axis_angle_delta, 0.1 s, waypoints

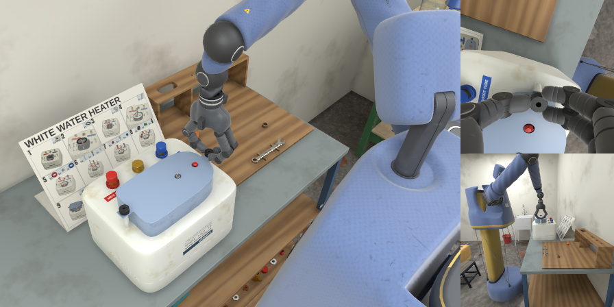R 558 -53 264, 0 0 -100, -95 -30 0, 14, tips 0 -20 158, 15 15 160, -15 18 160. Base. Camera -84 528 1113, 50 -52 -70, -67 -74 7

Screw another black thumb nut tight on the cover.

position: -0.2 0.2 0.1; rotation: -0.02 -0.02 -1.00 13.2; gripper: 0.0; thumb: 0.0 0.3 -0.2; index: 0.0 -0.3 -0.2; middle: 0.0 -0.3 -0.2
base: 0.0 -0.1 0.0
